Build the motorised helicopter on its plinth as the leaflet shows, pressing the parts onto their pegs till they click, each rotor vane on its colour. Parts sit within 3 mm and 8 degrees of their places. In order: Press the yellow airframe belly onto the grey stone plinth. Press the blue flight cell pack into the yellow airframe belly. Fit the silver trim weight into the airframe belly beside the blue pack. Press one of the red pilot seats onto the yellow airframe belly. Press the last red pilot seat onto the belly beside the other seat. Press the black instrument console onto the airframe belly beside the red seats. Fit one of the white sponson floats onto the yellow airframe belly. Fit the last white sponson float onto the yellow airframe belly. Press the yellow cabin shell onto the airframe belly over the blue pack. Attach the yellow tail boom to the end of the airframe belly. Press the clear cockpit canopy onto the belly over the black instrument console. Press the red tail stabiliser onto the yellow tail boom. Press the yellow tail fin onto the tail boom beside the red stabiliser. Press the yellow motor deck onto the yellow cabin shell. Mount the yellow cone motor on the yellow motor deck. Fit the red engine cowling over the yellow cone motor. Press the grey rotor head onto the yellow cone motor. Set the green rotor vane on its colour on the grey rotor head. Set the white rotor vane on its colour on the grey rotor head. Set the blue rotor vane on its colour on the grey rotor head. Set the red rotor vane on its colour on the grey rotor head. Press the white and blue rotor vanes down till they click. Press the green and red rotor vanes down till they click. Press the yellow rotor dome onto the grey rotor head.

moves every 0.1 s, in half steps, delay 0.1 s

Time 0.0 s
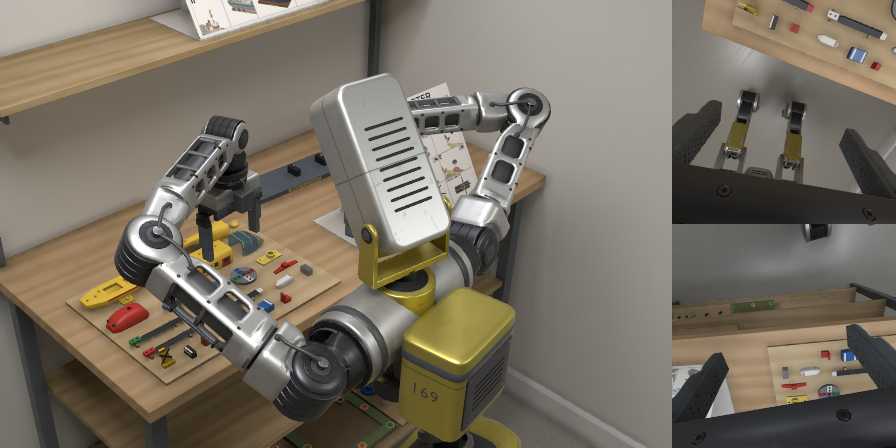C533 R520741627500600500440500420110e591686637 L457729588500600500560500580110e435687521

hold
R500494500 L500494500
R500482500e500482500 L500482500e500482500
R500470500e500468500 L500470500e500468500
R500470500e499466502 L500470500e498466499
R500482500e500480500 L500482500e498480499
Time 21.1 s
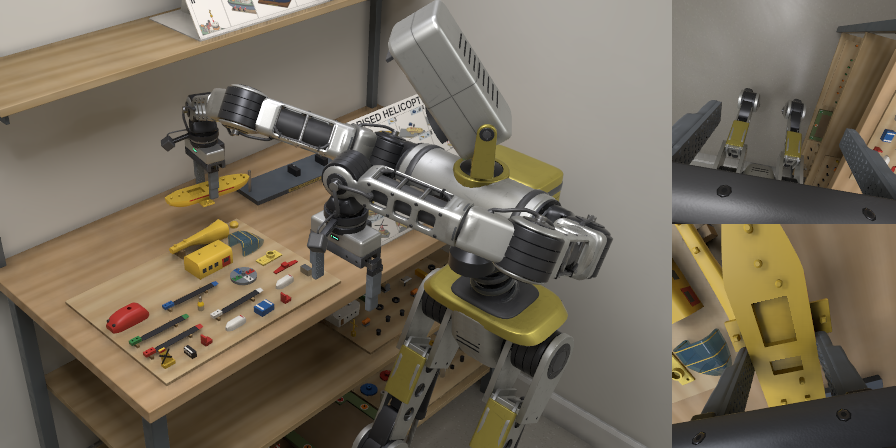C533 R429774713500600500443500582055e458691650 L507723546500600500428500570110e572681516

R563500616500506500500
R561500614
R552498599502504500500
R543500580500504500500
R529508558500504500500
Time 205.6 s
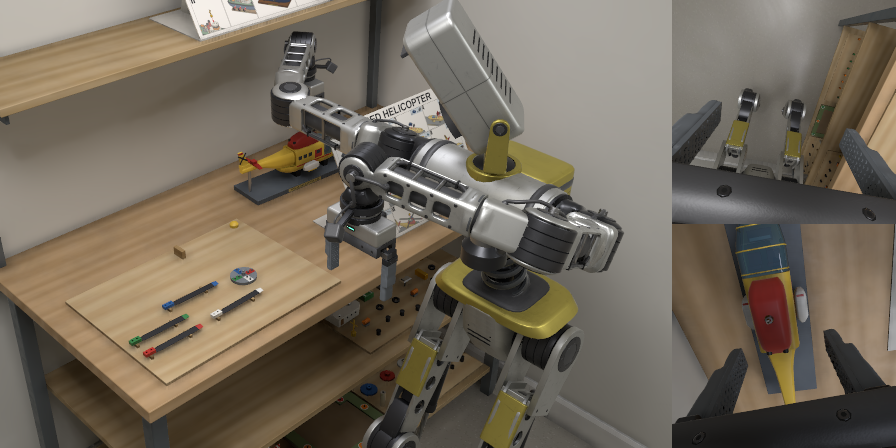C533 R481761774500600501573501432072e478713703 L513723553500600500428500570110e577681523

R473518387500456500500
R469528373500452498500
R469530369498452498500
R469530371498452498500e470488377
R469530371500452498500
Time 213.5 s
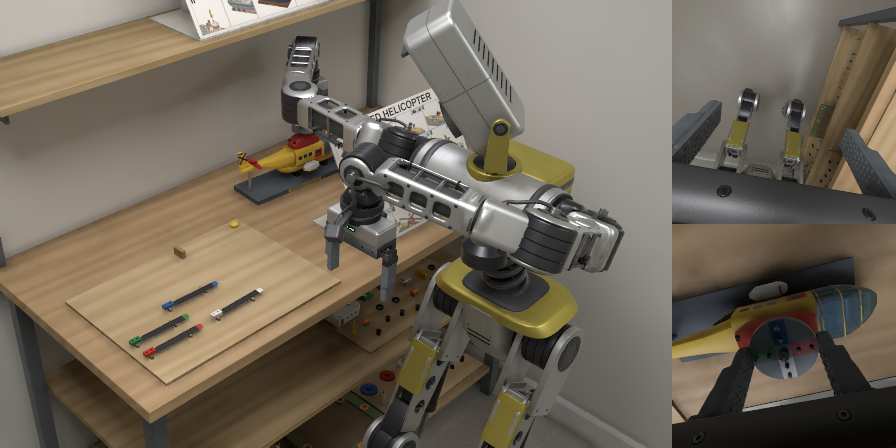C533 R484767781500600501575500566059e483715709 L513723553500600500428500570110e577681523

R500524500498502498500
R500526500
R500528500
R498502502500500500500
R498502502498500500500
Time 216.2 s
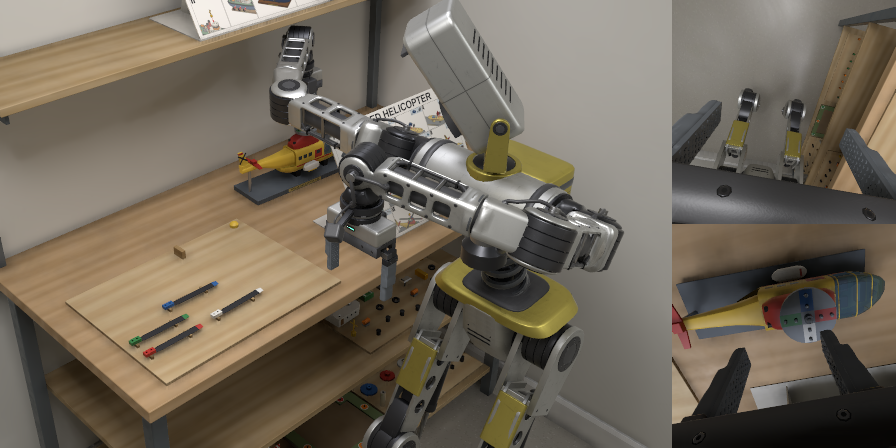C533 R479757772500600500569500572066e477711702 L513723553500600500428500570110e577681523

R451502384500470500500
R447510377500468498500
R447518377498468498500e464486378
R445522377498468498500
R445524377498470498500
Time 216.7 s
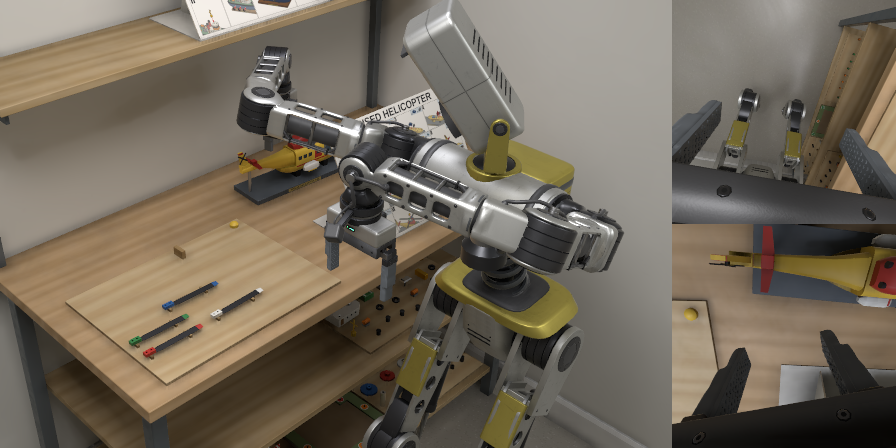C533 R466760741500600500547500588066e463702672 L513723553500600500428500570110e577681523

R445524377500470500500
R448522379500468500500
R448522379498468500500
R446522379498470498500
R446522379500470498500
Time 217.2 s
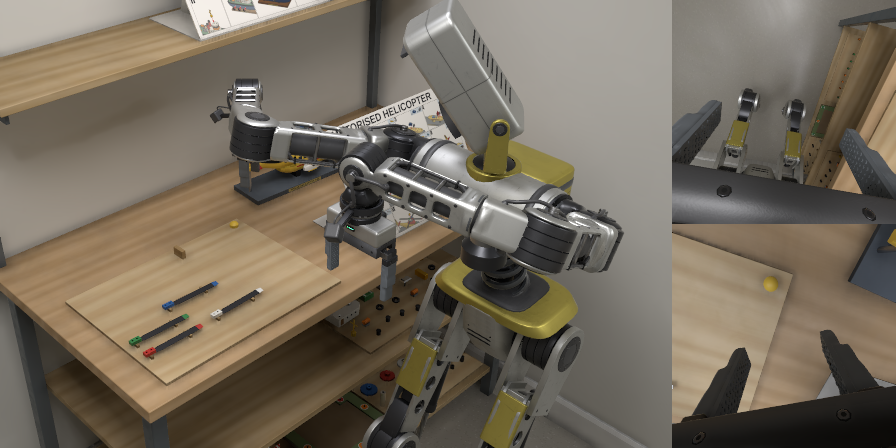C533 R450767705500600500517500598066e464702635 L513723553500600500428500570110e577681523

R446522379500468500500
R448522379498468500500
R446520379498470500500
R446520379500470500500
R446520379500468500500
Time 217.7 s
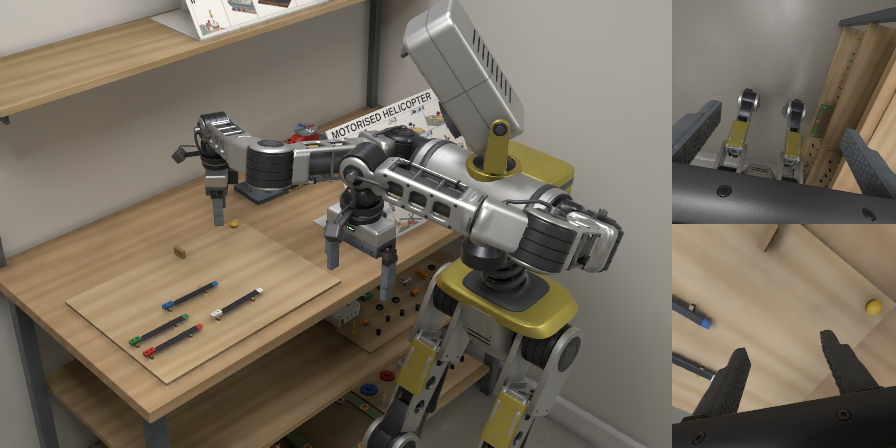C533 R437772676500600500491500600066e472704617 L513723553500600500428500570110e577681523

R446520379498468500500
R446520381498470500500
R448522379500470500500
R448520379500468502500
R448520379498468502500
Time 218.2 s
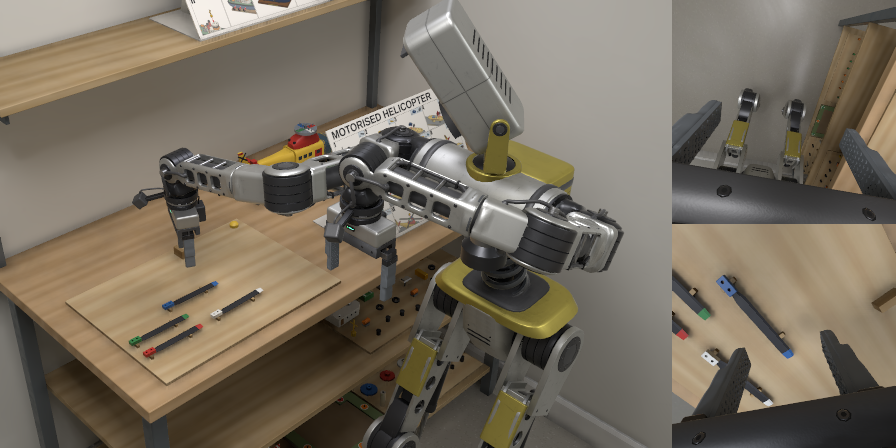C533 R423778644501600501463500593066e481708604 L513723553500600500428500570110e577681523

R446518379498470500500
R446520379498470500500
R446520383498470500500
R453520398500472500500
R460522417500478502500
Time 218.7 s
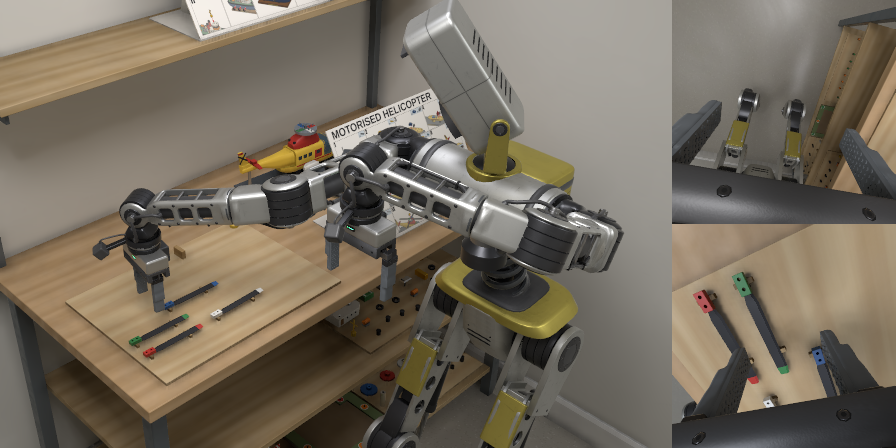C533 R409783612501600500439501579066e481715604 L513723553500600500428500570110e578681523

R472530440498484502500
R479536461498490502500
R487526482
R495510495498498500500
hold
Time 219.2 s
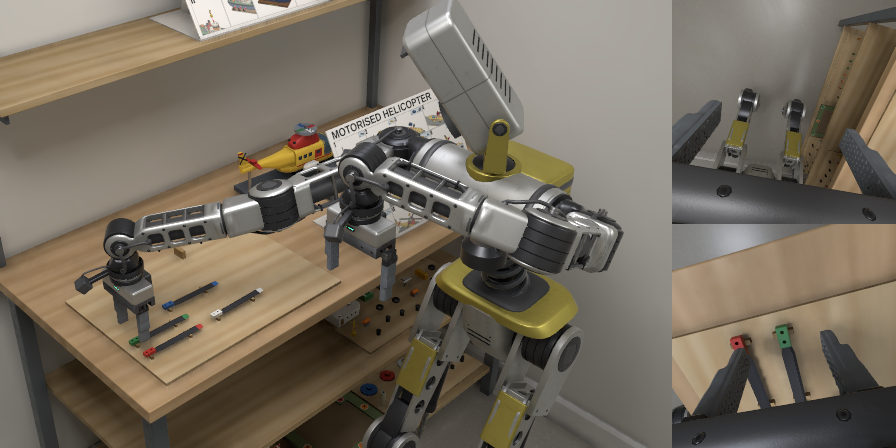C533 R404790600500600500430500572066e474722612 L513723553500600500428500570110e578681523

hold
hold
hold
R498502500500500500460
R498508500500500500460
R500510502500500500477
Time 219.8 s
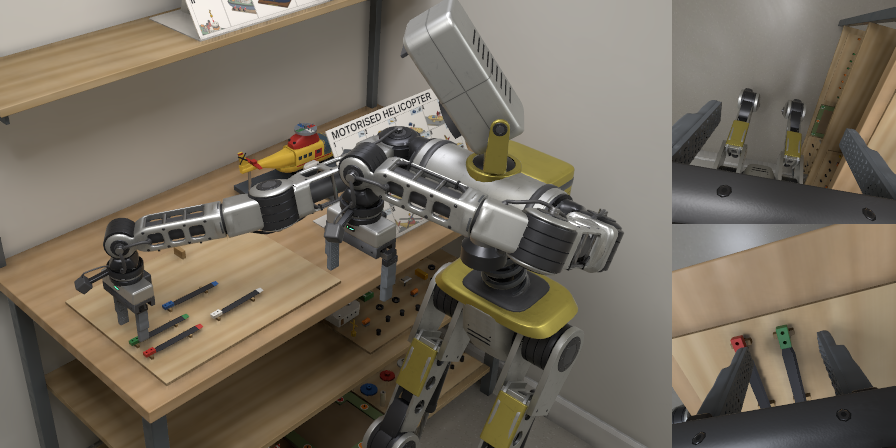C533 R404790600500600500430500571045e474723612 L513723553500600500428500570110e577681523

R502512500
R502518500
R500528500
R498526502
R500518500
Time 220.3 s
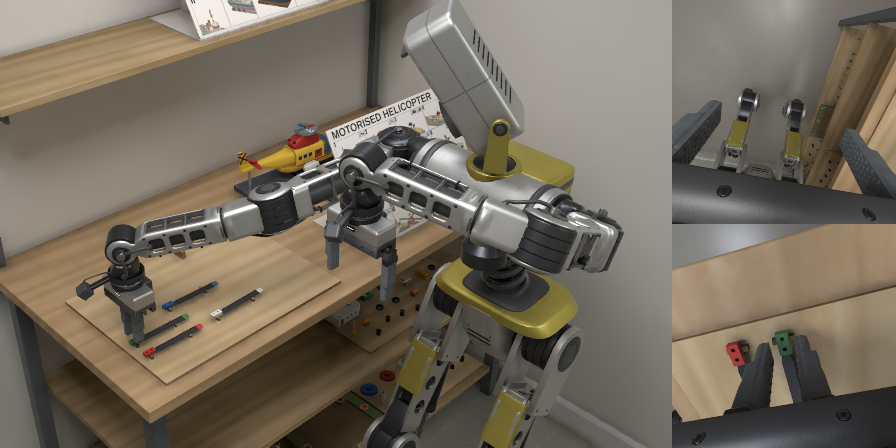C533 R404795600500600500430501571022e473726614 L513723553500600500428500570110e577681523

R500508500
R500504500
hold
hold
R500500500500500500478
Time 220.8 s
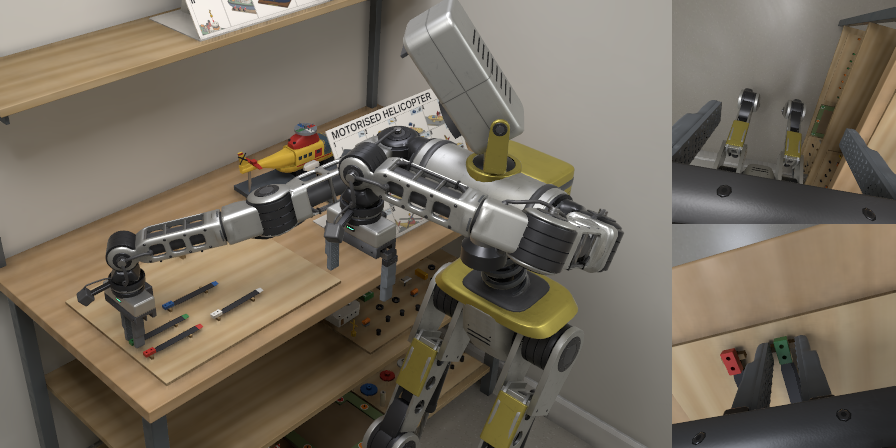C533 R404797600500600500430500571022e473727614 L513723553500600500428500570110e577681523

hold
hold
hold
R500498500
R500488500
R502476502500502500500
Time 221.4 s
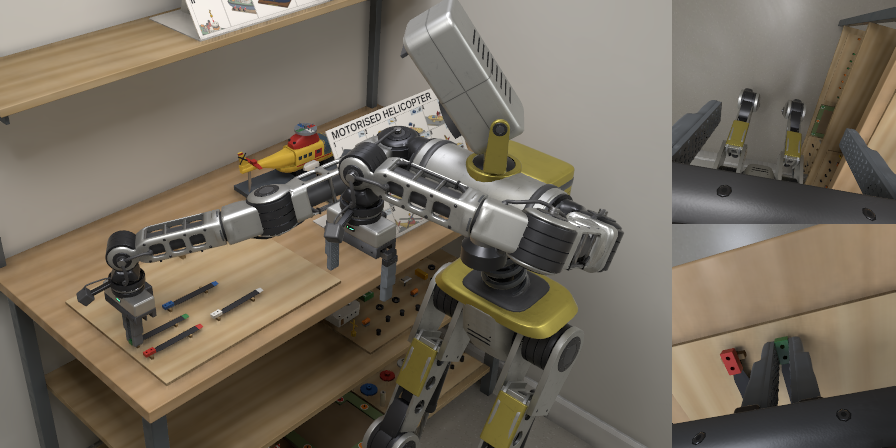C533 R404796600500600499430501571011e473726614 L513723553500600500428500570110e577681523

R507464517500510500500
R514458536502518500500
R526464559502530500500
R535474577500540500500
R542478598500550500500
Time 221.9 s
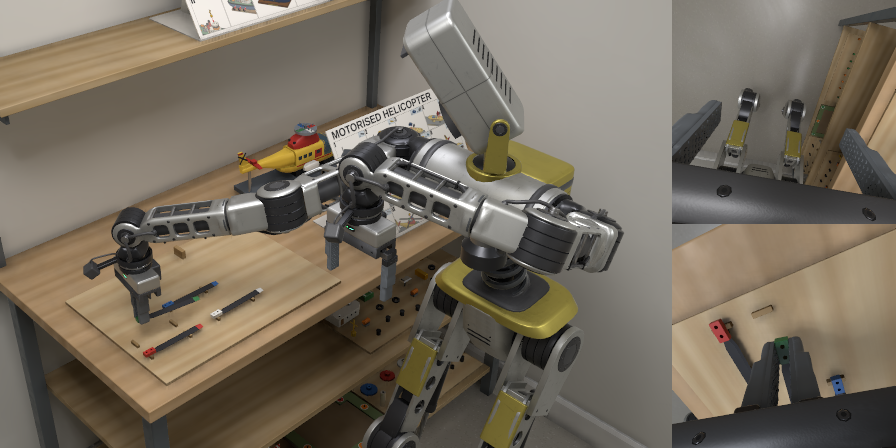C533 R408788609500600500443500582011e478720607 L513723553500600500428500570110e577681523

R547480612502558500500
R550480620502562498500
R552480621500562498500
R552480621500562498500
R550480620502562500500
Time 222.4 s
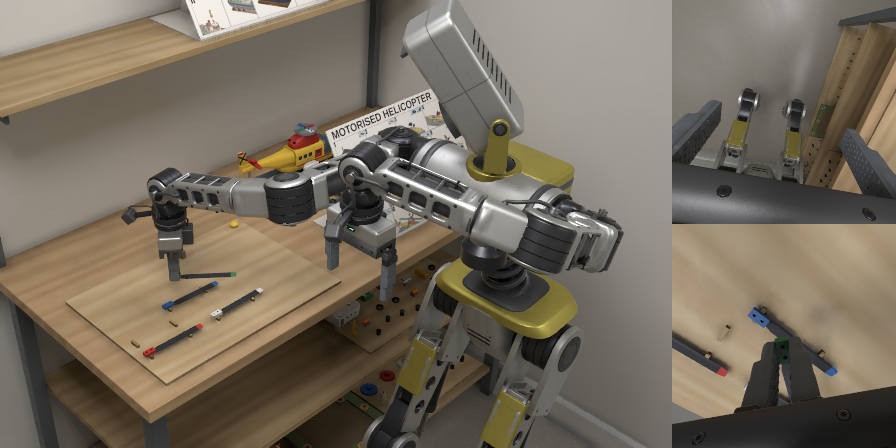C533 R422782642500600499499501600011e481712603 L513723553500600500428500570110e577681523

R550480621502562500500
R550480621500562498500
R550480620500562498500
R550480620502560500500
R552478619502560500500
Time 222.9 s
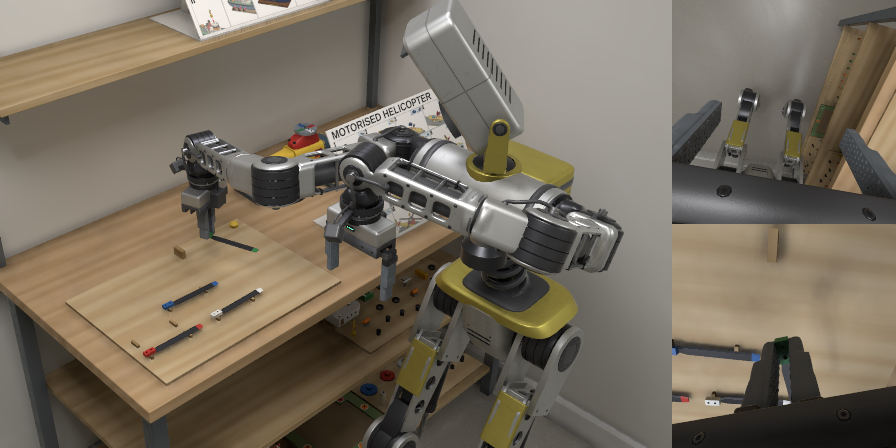C533 R434777671500600500548500587011e475709611 L513723553500600500428500570110e577681523

R552478619500562500500
R550478620500562500500
R550480618500560500500
R550478618500560500500
R550478620500560498500
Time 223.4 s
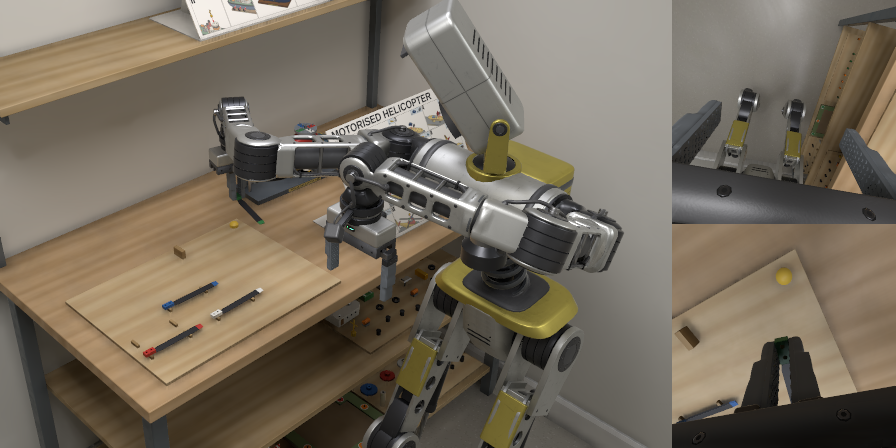C533 R448771703500600500588501548011e465707631 L513723553500600500428500570110e578681523

R550478620502562498500
R550478620502562500500
R552478617500560500500
R552478619500560500500
R550478620502562500500
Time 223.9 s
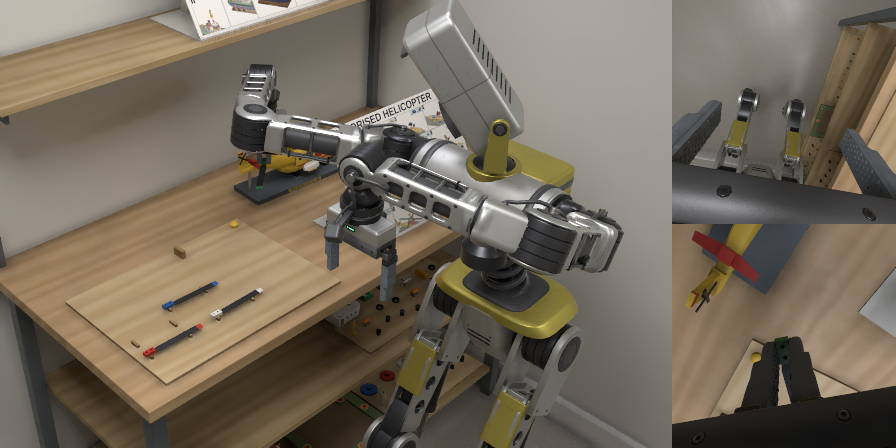C533 R462765735501600499600499493011e461706660 L513723553500600500428500570110e578681523

R550478618502562500500
R550478618502560502500
R550478618502560502500
R543484602500552502500
R534494584500542500500
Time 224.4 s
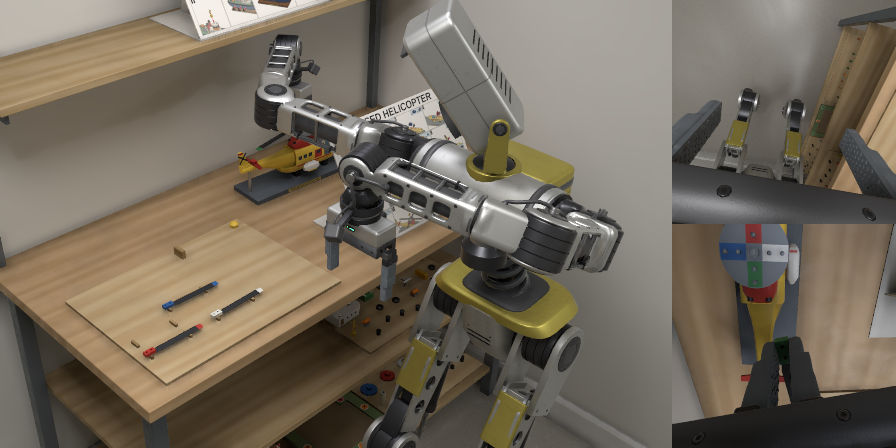C533 R476759768500600499578499437011e473711697 L513723553500600500428500570110e577681523

R524508559502532500500
R517520540502522502500
R507522521502510502500
R501520508
R498510500500500500500
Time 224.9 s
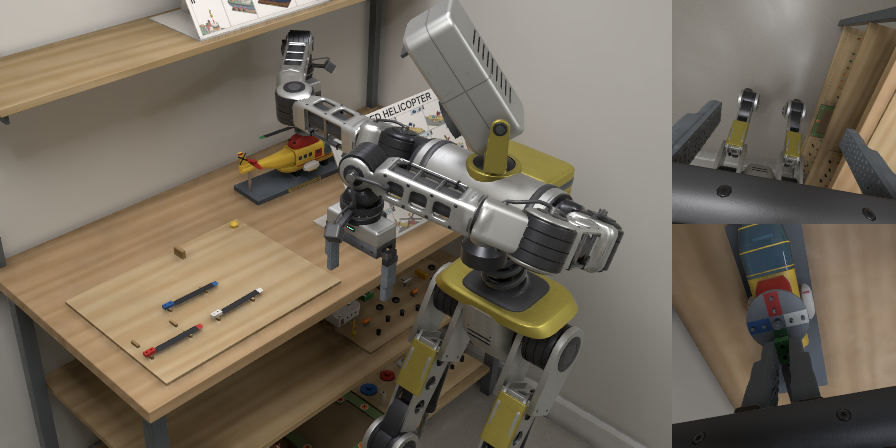C533 R480763778500600500566500425011e480714706 L513723553500600500428500570110e577681523

R498502498
hold
hold
R500504502
R500506502
R500508502
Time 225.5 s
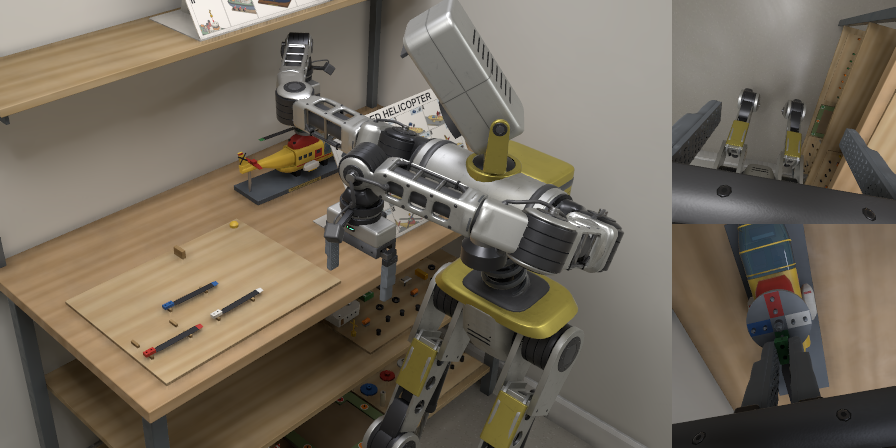C533 R480764778500600500566500425011e480714706 L513723553500600500428500570110e577681523

R500508500
R500510500
R500508500
hold
hold
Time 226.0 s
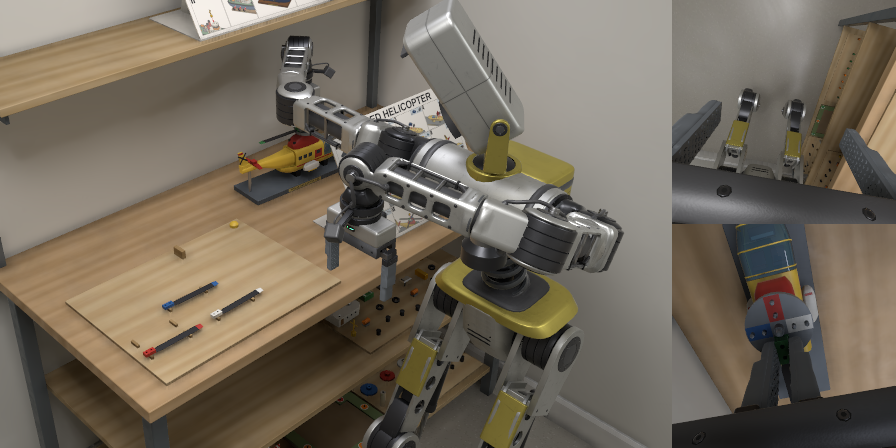C533 R480766778500600500566500425011e480714706 L513723553500600500428500570110e577681523

R500500500
hold
R500500500502500500510
hold
hold
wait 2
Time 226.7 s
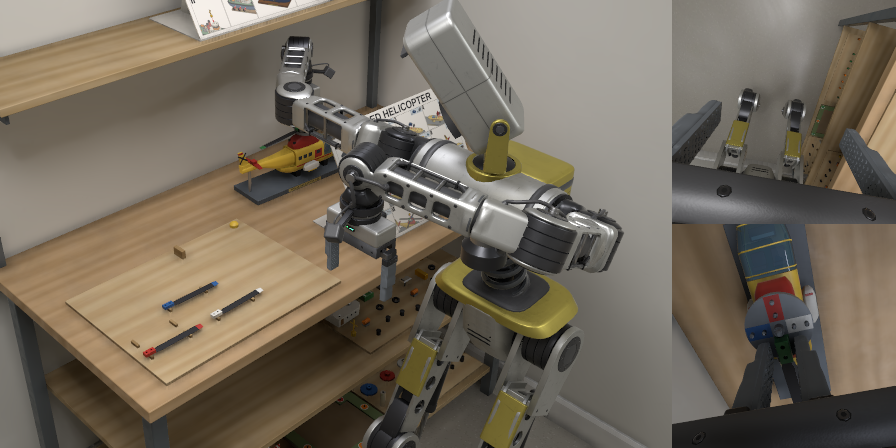C533 R480766778500600501566500425021e480714706 L513723553500600500428500570110e577681523

R500494500
R500486500
R500478500
R499472496498498500500
R497470482498488500500
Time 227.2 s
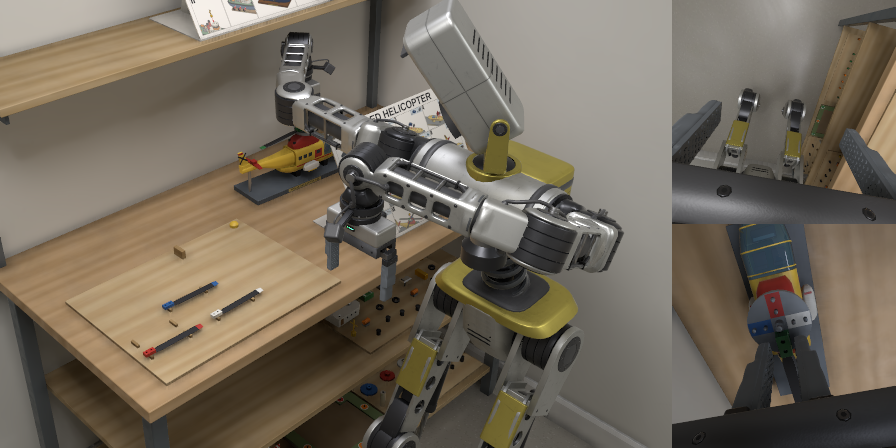C533 R480762778500600501566500425021e480714706 L513723553500600500428500570110e577681523

R490472465500478500500
R484482442500464500500
R479496420500454500500
R475510399500442500500e441482400
R473518385500432500500e447482385
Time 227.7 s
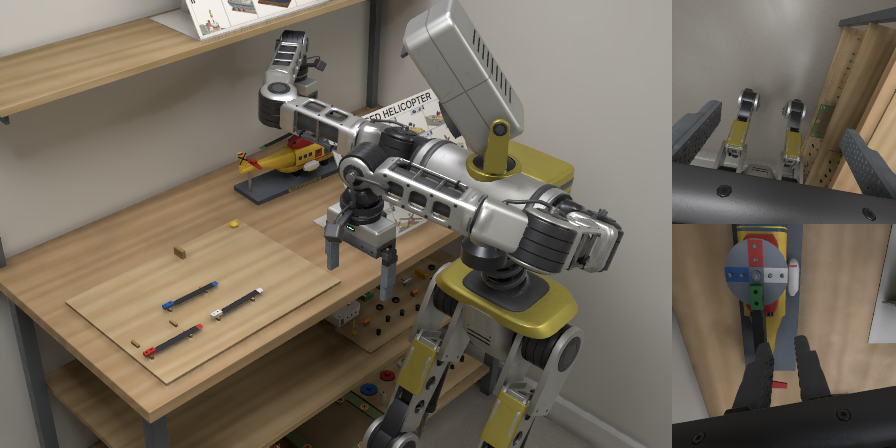C533 R476758764499600501585501448021e472710694 L513723553500600500428500570110e577681523

R472522379500426498500e456486381
R470522377498426498500e469488382
R470524377500426498500
R470526377498426500500
R470524377498426500500
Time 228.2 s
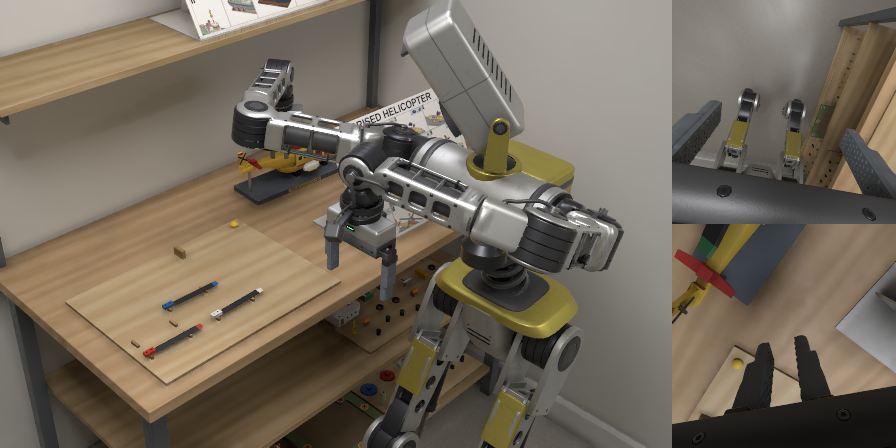C533 R468764732500600501599500512021e461706663 L513723553500600500428500570110e577681523

R470522377500428498500
R470522379500428498500
R470524379500428500500
R470524379498428500500
R472522379498426498500
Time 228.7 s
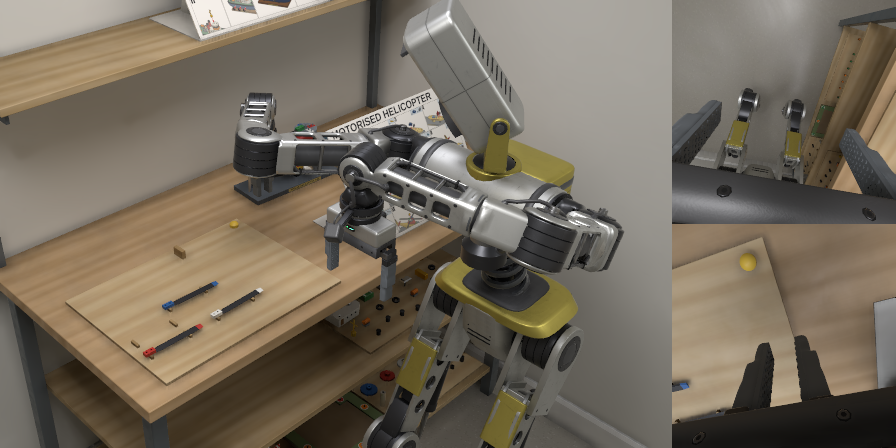C533 R460771696500600500565500576021e468704625 L513723553500600500428500570110e577681523

R470522379500426500500
R470522379500428500500
R472522379498428500500
R470522379498428500500
R468522380500428500500
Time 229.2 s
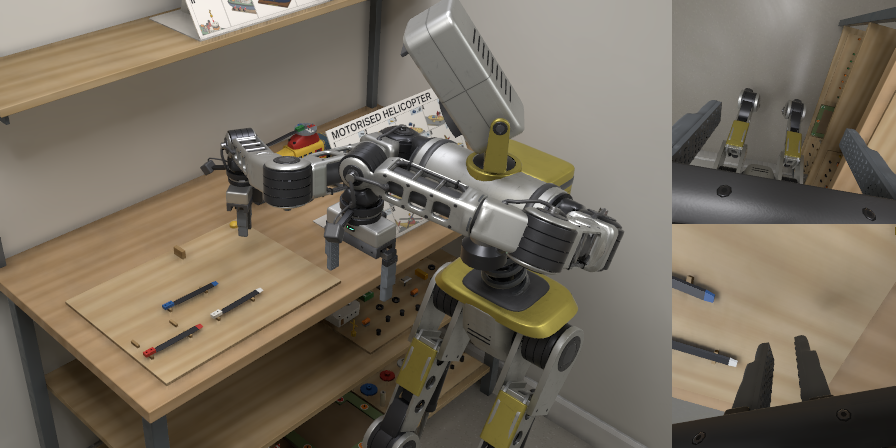C533 R453776667500600500509500600021e481706605 L513723553500600500428500570110e577681523

R470522379500428500500
R470522377498428500500
R470520381498430500500
R475522397500438500500
R480524416500450500500
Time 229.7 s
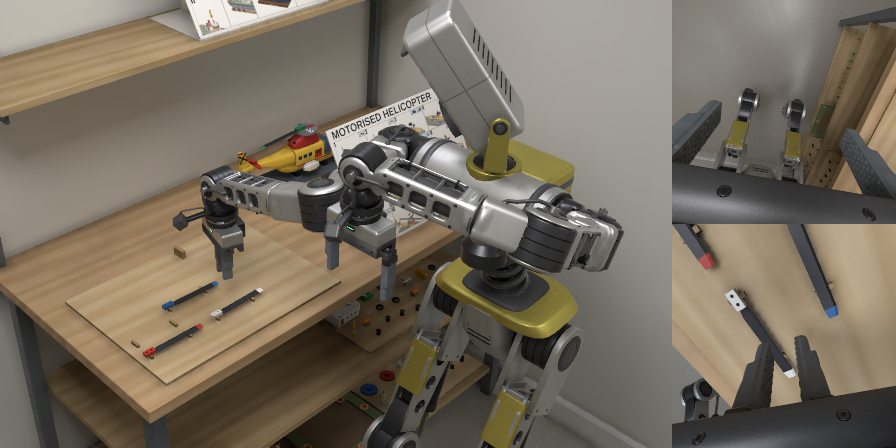C533 R445782635500600500446500584021e498709591 L513723553500600500428500570110e577681523

R484532438498464500500
R489538459498476500500
R494526479500488500500
R499510492500496500500
hold
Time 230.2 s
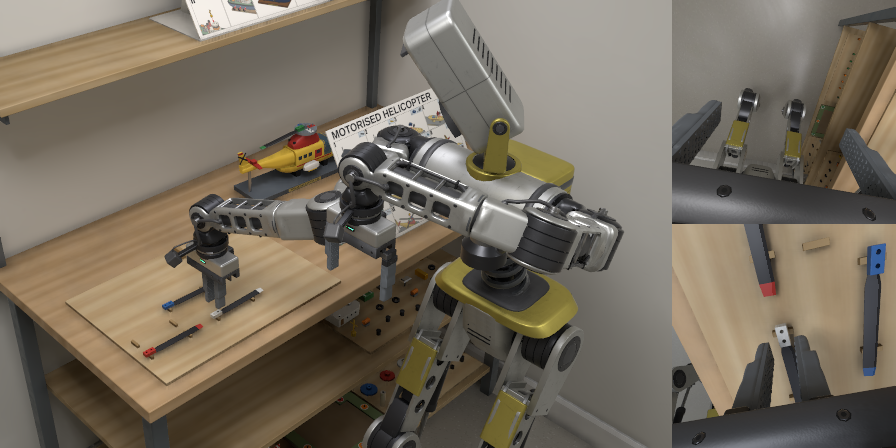C533 R442789622500600500427500568021e502714588 L513723553500600500428500570110e577681523

hold
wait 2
R500520502
R500538502
R500538500
R500526500
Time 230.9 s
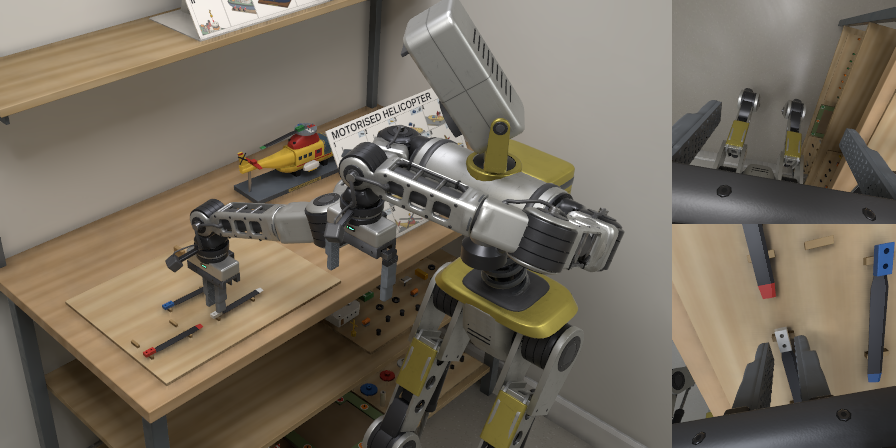C533 R442794623500600500427500568021e501717588 L513723553500600500428500570110e577681523

R502514500
hold
hold
hold
R500500500500500500479
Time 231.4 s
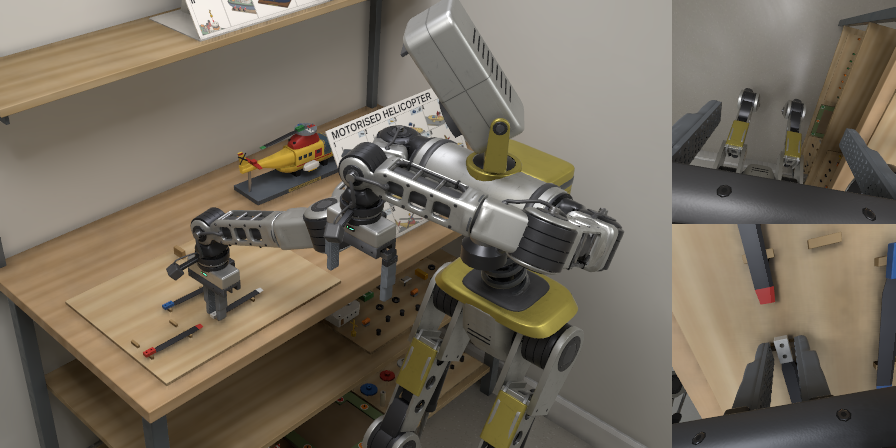C533 R442797623500600500427500568021e501718588 L513723553500600500428500570110e577681523

hold
hold
hold
R498494500
R498482500
R500468510500502500500
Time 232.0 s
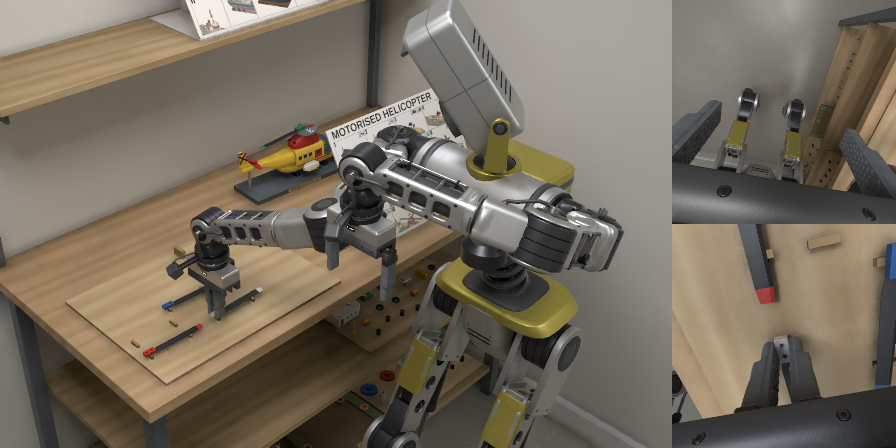C533 R442796623500600500427500568011e501718588 L513723553500600500428500570110e577681523

R501458528500508500500
R500456553500514500500
R500464575500522500500
R502472597500528500500
R505474615500532500500
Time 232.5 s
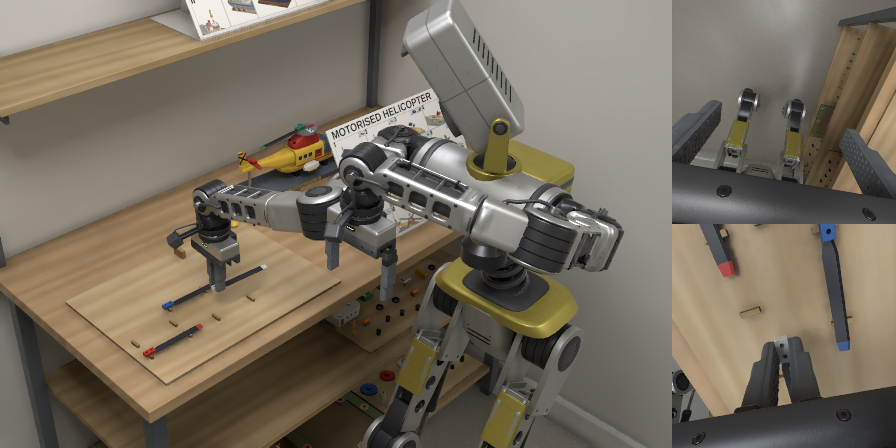C533 R442786635500600500436500577011e498713591 L513723553500600500428500570110e577681523

R508476624500536500500
R511474628500538500500e431482560
R515474627502538500500
R519474627502538500500 L500500500
R520474624500538500500
